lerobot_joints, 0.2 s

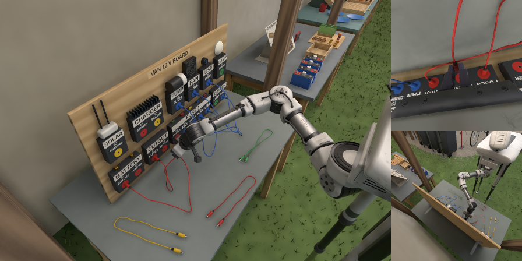R joints 36 103 -100 100 72 -65 71, 854 114 108, 50 0 -86, -1 100 0, 12. Torso joints 666. Base. Camera 328 646 946, 45 -58 -68, -80 -60 -1
{"j1.pos": 36.4, "j2.pos": 103.2, "j3.pos": -100.4, "j4.pos": 100.5, "j5.pos": 72.3, "j6.pos": -65.1, "j7.pos": 70.5, "grip.pos": 11, "t1.pos": 665.6, "forward.pos": 0.0, "left.pos": 0.0, "turn_left.pos": 0.0}

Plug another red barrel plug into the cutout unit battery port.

{"j1.pos": 34.8, "j2.pos": 102.2, "j3.pos": -100.3, "j4.pos": 96.2, "j5.pos": 72.9, "j6.pos": -64.9, "j7.pos": 67.6, "grip.pos": 0, "t1.pos": 665.6, "forward.pos": 0.2, "left.pos": 0.1, "turn_left.pos": 0.0}
